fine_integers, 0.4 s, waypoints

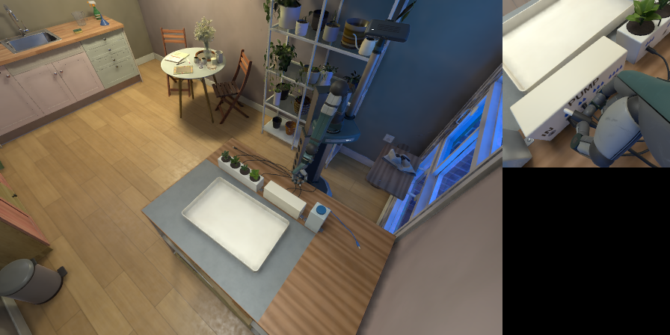R 468 -292 983, 69 20 -69, -19 -87 -45, 2, tips 18 34 106, 18 57 108, 6 45 63. Base. Camera 1271 -690 2159, -63 6 -77, 8 100 2
46759,-29236,98345,-25504,4961,-9895,227,1797,3389,10609,1838,5746,10806,640,4486,6286,0,0,0

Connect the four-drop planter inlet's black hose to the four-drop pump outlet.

39221,-37307,89847,-23335,11104,-8753,57,1897,3888,10409,1936,5040,10406,643,4471,6321,0,0,-2
